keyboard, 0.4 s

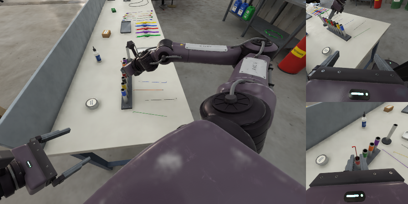R -153 406 517, -66 57 48, 59 0 81, 16. L -246 384 110, 50 56 66, 68 23 -70, 110. Camera 552, 0 80 59, 100 0 0

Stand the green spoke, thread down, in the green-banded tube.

R> d13 r6 s9 k1 q1 l3
